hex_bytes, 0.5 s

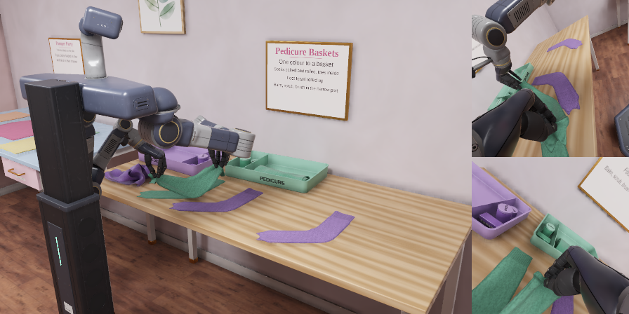R -95 626 1745, 0 100 6, 60 -5 80, 0, tips 13 39 125, 18 53 126, 4 52 126, -12 47 121, -28 49 110. L -334 624 1627, 6 100 -4, -100 7 3, 0, tips 13 -37 125, 17 -51 126, 3 -50 125, -13 -47 122, -28 -49 109. Base. Camera 751, -1 32 95, 100 2 0

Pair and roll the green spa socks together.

95F8A7939800800800FFF8008008008008008008008008008008008008008008006A98E691B800800800FFF800800800800800800800800800800800800800800800800800800
